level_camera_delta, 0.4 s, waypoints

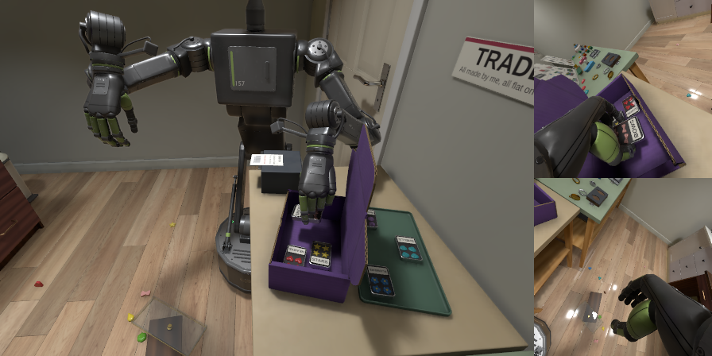R -336 268 576, 3 97 24, -13 24 -96, 36, tips 15 21 124, 21 72 125, 4 72 125, -12 73 122, -28 75 109. L 94 405 452, 3 100 -1, 22 0 98, 26, tips 15 -18 124, 15 -72 125, 6 -45 63, -10 -43 56, -22 -42 51. Base. Camera 481, 0 56 83, 100 0 0

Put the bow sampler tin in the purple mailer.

R500500500500500500501t500500500i500500500m500500500r500499500l500500500 L501536500500500500485t501482496i502518496r500500500l500500500 B500500500
